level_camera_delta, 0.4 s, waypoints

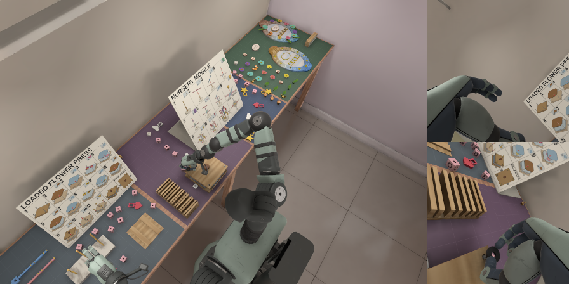R -75 1330 674, 0 100 0, -99 0 11, 9, tips 15 23 91, 15 52 92, 5 38 53, -8 36 47. L -346 1021 188, -57 71 42, 57 71 -41, 63, tips 12 -1 105, 20 -77 105, 5 -77 106, -8 -34 55. Base. Camera 1407, 4 84 54, 100 -4 0

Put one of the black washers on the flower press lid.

R500507500500500500491t500505498i501495497m500500500r500500500 L500500500500500500501t500500500i500500500m500500500r500500500 B500500500
